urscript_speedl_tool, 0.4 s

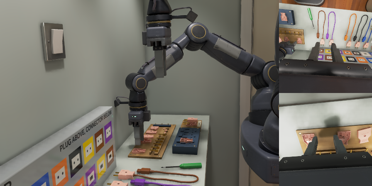R -19 378 1073, 0 100 0, 24 0 97, 42. L 55 91 796, 1 100 0, -25 0 -97, 30. Base. Camera 417, -1 18 98, 100 5 0

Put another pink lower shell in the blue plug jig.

speedl(in_tool([0.000, -0.083, -0.007, 0.00, 0.00, 0.02]), a=5) # right
rq_move(157) # right
speedl(in_tool([0.000, 0.000, 0.000, 0.00, 0.00, 0.00]), a=5) # left
rq_move(186) # left
set_base([0.000, 0.000, 0.000])
